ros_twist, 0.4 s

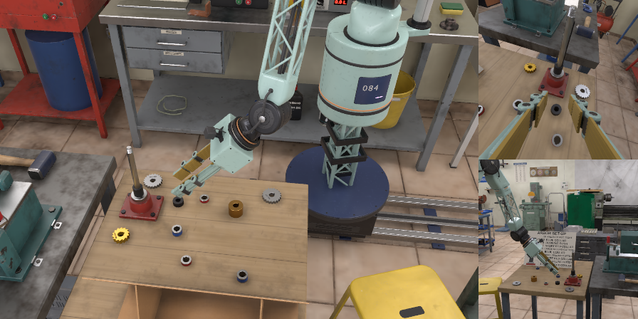R 533 -731 100, -16 -68 -72, -99 15 8, 51. Base. Camera 1429 -724 994, -73 13 -68, 17 99 0

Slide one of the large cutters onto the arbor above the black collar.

twist: {linear: {x: 0.015, y: 0.240, z: -0.004}, angular: {x: -0.01, y: 0.00, z: 0.64}}
gripper: {position: 0.078}
cmd_vel: {linear: {x: 0.000, y: 0.000}, angular: {z: 0.000}}
